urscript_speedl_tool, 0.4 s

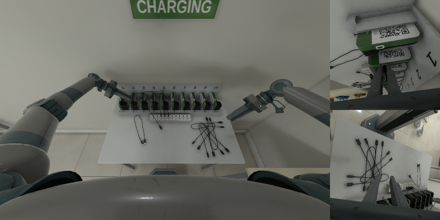R 397 583 332, -55 82 -15, -83 -56 0, 28. L -287 675 570, 71 71 1, 0 -2 100, 11. Base. Head 0 56. Camera 803, 0 83 56, 100 0 0

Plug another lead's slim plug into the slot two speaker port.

speedl(in_tool([0.000, 0.000, 0.000, 0.00, 0.00, 0.00]), a=5) # right
rq_move(200) # right
speedl(in_tool([-0.005, 0.000, -0.009, 0.00, -0.02, 0.00]), a=5) # left
rq_move(252) # left
set_base([0.000, 0.000, 0.000])
set_head([0.00, 0.00])
